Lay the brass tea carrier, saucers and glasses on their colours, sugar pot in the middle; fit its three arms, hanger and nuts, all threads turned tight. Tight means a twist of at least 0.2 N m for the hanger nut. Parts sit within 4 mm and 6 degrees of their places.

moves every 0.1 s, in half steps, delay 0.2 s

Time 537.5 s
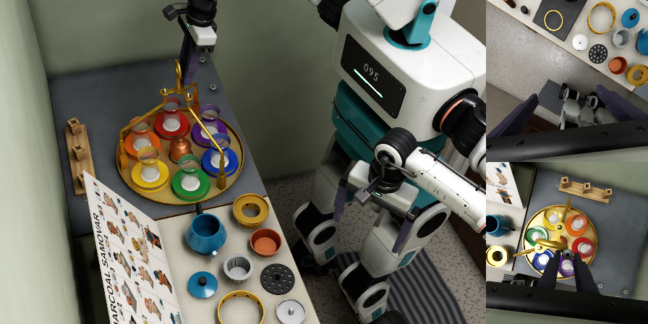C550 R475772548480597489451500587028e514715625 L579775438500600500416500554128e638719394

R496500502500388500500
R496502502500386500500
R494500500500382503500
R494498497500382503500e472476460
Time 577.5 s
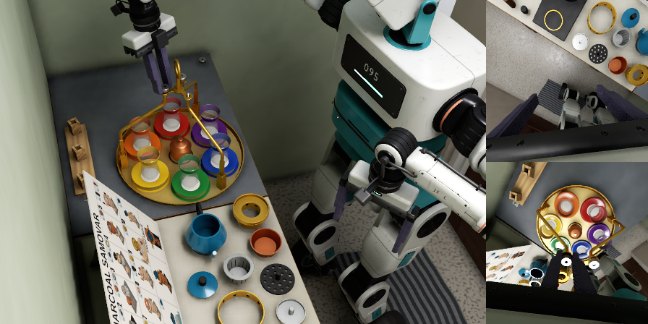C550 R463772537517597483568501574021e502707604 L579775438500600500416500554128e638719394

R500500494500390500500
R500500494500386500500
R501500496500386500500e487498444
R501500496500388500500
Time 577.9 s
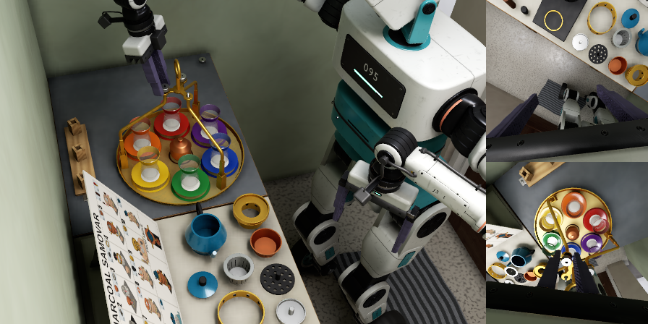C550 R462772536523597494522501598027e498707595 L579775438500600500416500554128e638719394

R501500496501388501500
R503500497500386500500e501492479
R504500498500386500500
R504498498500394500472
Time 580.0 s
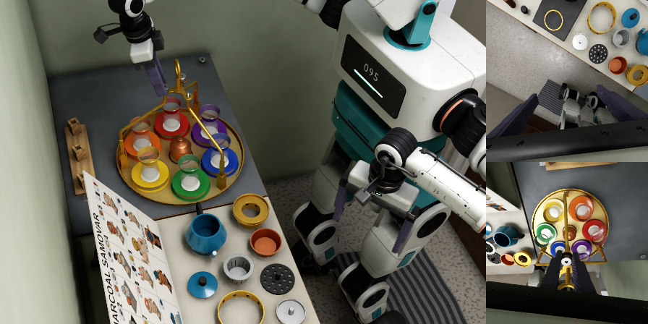C550 R462772536524597499502501600021e497707592 L579775438500600500416500554128e638719394

R500502503500568500507
R499502501501522499500
R499502499501462499500
R498502496500412500500e481496447
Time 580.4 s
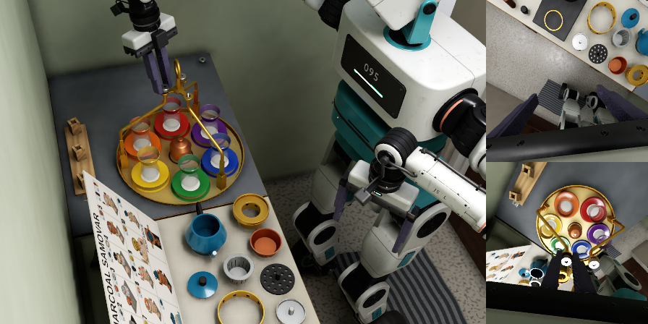C550 R463772537517597483567501574021e502707604 L579775438500600500416500554128e638719394

R498500493500390500500
R500498494500386500500
R501500496500386500500e489496445
R500500497500386500500
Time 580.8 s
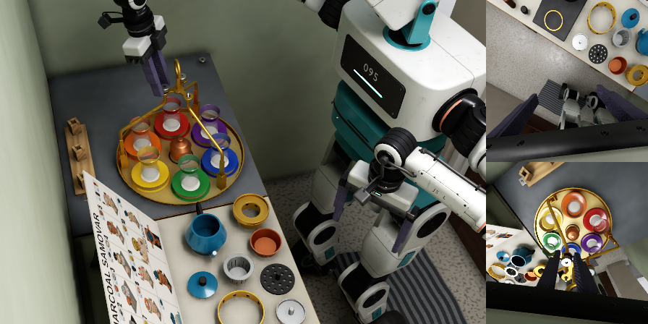C550 R462772536523597494522500598028e498707595 L579775438500600500416500554128e638719394

R503498497501386501500
R503500497500388500500e499494480
R503500497500388500500
R503500497500394500471
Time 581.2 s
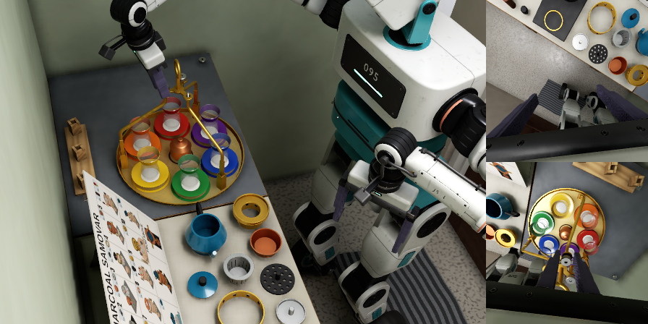C550 R463772535519597514440500580028e496707585 L579775438500600500416500554128e638719394

R503500500500430500500e503494508
R501500501500478500500
R499500501500540500500
R496500502500590500500
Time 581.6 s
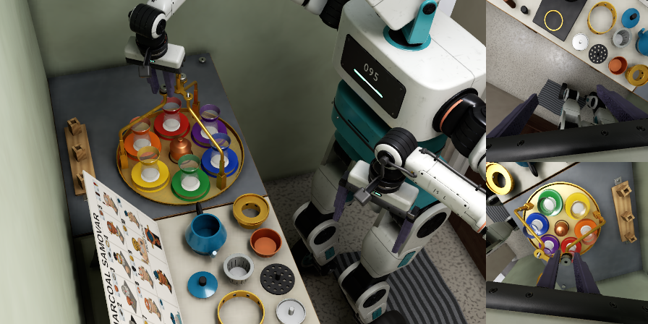C550 R463772535505597524402500521025e496706585 L579775438500600500416500554128e638719394

R496500502500610500500e500504500
R497500503500614500500
R497500503500614500500
R499500504500612500500e505502538
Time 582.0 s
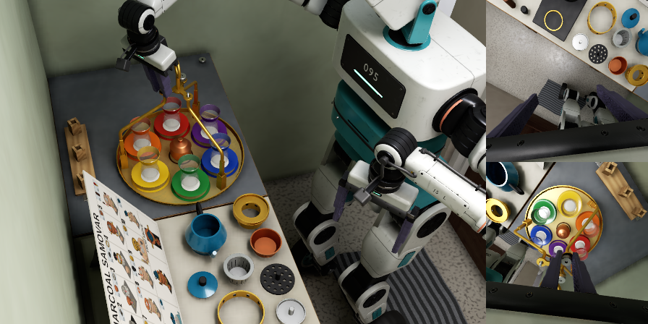C550 R463772535517597518426500568021e496707584 L579775438500600500416500554128e638719394

R499500504500612500500
R500500506500612500500e514498558
R500500506500614500500
R502500504500606500510
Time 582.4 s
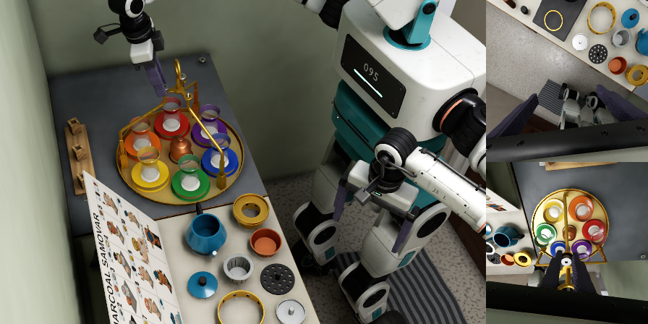C550 R462772536524597499502500600021e497707592 L579775438500600500416500554128e638719394

R500500503500570500507
R500500500501522499500
R497500497503460500500e492490471
R498500496501410501500
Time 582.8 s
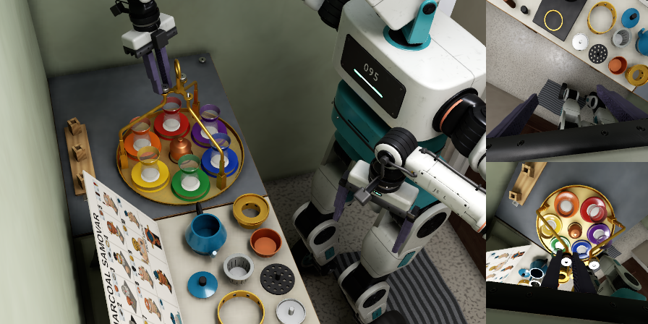C550 R463772537517597483568501574021e501708604 L579775438500600500416500554128e638719394

R500500494500390500500
R500500494500388500500e483500437
R500500497500388500500
R501500499500386500500e493494455
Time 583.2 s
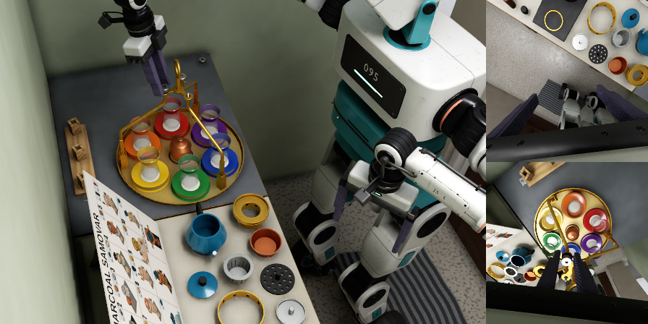C550 R462772536523597494522500598028e498708595 L579775438500600500416500554128e638719394

R501500496500386500500
R501500496500386500500
R504500498500388500500e501492493
R504500498500396500472
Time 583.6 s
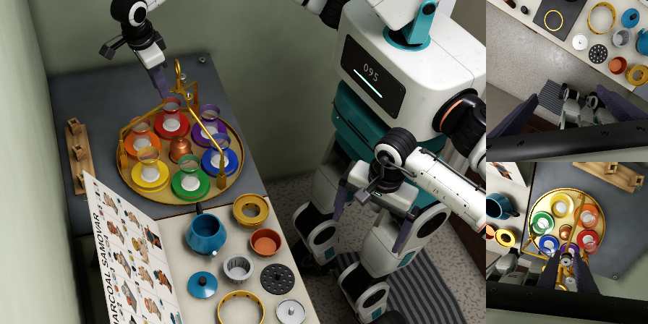C550 R462772535520597514441501580028e496707585 L579775438500600500416500554128e638719394

R503498497500430500500
R500500500500478500500
R499500501500540500500
R496500502500588500500e498502493
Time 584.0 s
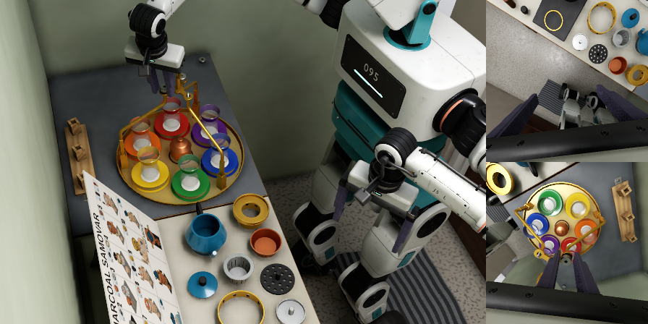C550 R463772535506597524402500521028e496706584 L579775438500600500416500554128e638719394

R496500502500610500500
R497500503500614500500
R499500504500614500500e502502524
R499500504500612500500
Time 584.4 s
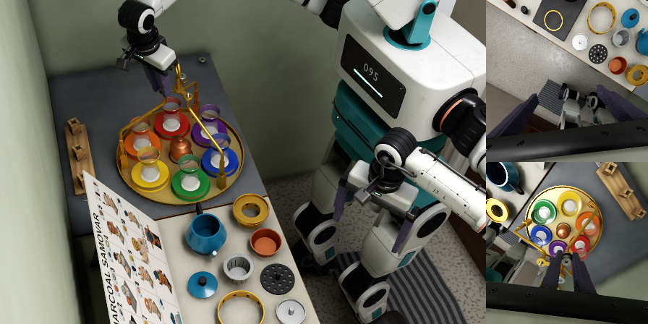C550 R463772535517597518426500567021e496707584 L579775438500600500416500554128e638719394

R499500504500612500500
R500500506501612501500e514500558
R500500506500614500500
R502500504500606500510
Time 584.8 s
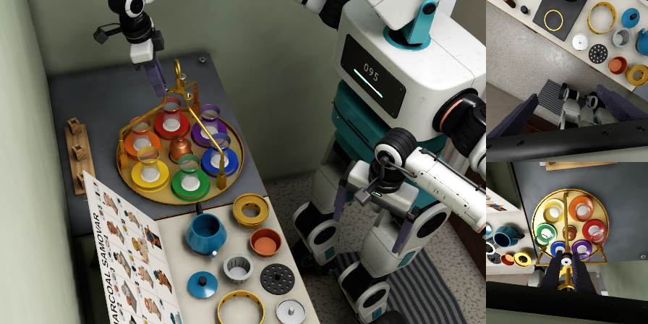C550 R462772536524597499502501600021e497708592 L579775438500600500416500554128e638719394

R500500503501570499507e517494538
R500500500501530499500
hold
hold
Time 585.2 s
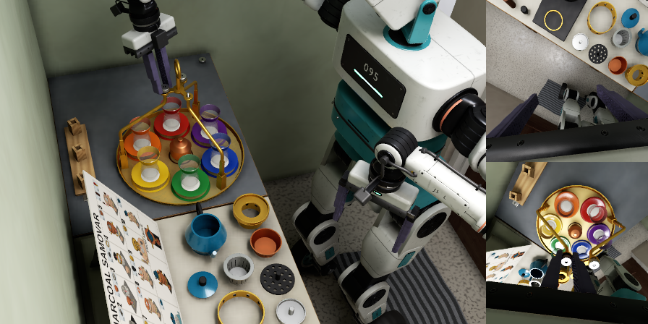C550 R463772537517597483568501574021e502707604 L579775438500600500416500554128e638719394

R500500503500500500500
hold
R500500500
hold
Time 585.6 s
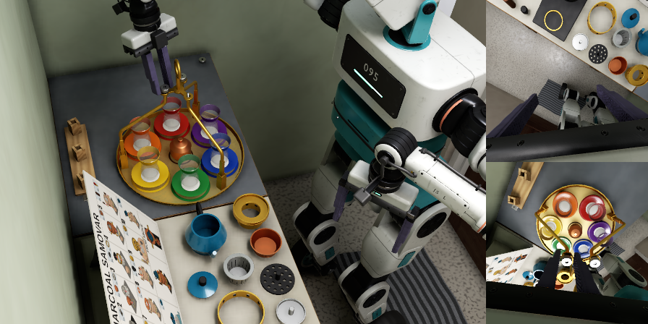C550 R463772537517597483570500571028e502707604 L579775438500600500416500554128e638719394

hold
hold
R500500497500452500500
R498500496500404500500
R498502493500388500500
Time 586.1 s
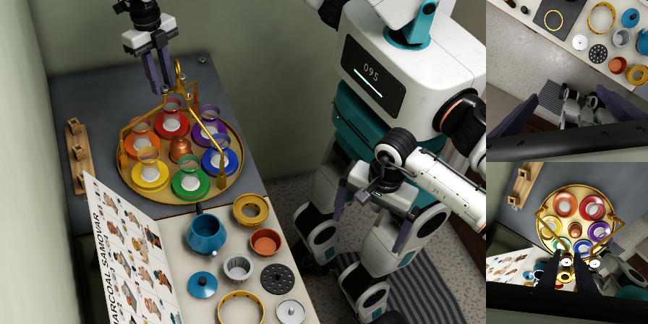C550 R463772537518597484567500574028e502707604 L579775438500600500416500554128e638719394

R500500494500388500500e484494435
R501498496501388501500
R500498497501386501500
R503502497500386500500e495496468
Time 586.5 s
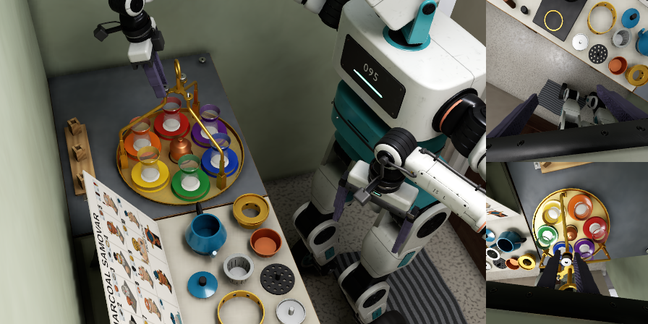C550 R462772536524597502490501600028e497707591 L579775438500600500416500554128e638719394

R503500497500388500500
R503498500500388500500
R503500500500394500472e503494503
R501500499500430500500
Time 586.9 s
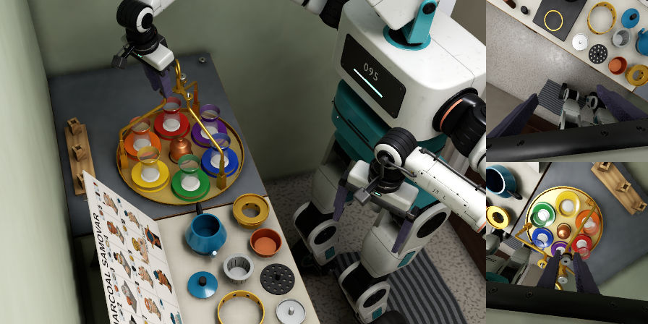C550 R463772535514597520418500558028e496706584 L579775438500600500416500554128e638719394

R500500500500478500500
R497500500499540499500
R496502502500590500500e498504493
R497502500500610500500
